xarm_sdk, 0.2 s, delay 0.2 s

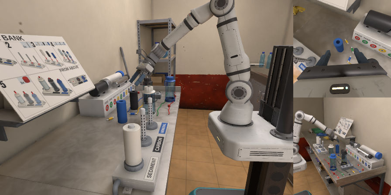R 590 -83 214, 61 35 -71, 49 -87 -1, 78. Base. Camera 431 832 413, 9 -95 -30, -100 -9 -3
arm.set_servo_cartesian([589.6, -82.9, 213.8, -179.3, -44.5, 28.8])
arm.set_gripper_position(601)
base.move(0.0, 0.0, 0.0)

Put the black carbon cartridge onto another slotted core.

arm.set_servo_cartesian([605.2, -181.4, 206.0, -179.7, -44.9, 17.7])
base.move(-0.1, 0.0, 0.0)
